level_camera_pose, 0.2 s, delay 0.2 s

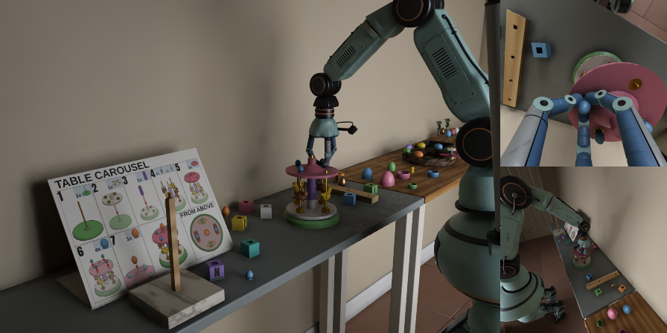R 225 383 1432, -1 100 1, -78 -1 -62, 8, tips 0 -11 144, 11 5 143, -12 7 144. Base. Camera 1354, -1 26 97, 100 2 0
R556596608499600501422499438008t500500500i500500500m500500500 B500500500

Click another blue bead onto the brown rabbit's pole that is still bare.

R556596608500600500422500438008t500517491i477488485m524486484
